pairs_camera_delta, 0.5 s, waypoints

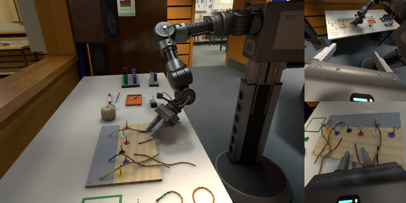R -4 127 797, -68 73 -3, -43 -37 83, 34. L 712 -196 470, -79 40 46, 35 -34 88, 110. Camera 492, -2 -91 -42

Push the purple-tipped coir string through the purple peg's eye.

R: position x=-15 y=+29 z=+5 rotation rx=-0.1 ry=-1.7 rz=-0.8 grip=-14 | L: position x=+0 y=+0 z=+0
